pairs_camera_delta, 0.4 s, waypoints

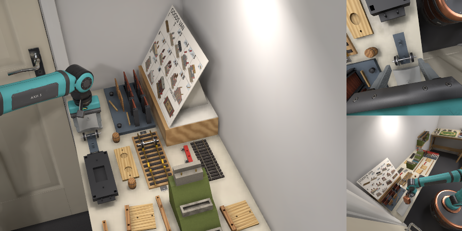R -322 39 1755, 4 75 66, -96 22 -19, 72. Base. Camera 1243, -4 -75 -66

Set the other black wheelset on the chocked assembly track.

position x=+2 y=+24 z=+21 rotation rx=-0.1 ry=-0.4 rz=-0.3 | base forward=+0 left=+0 turn_left=+0.0
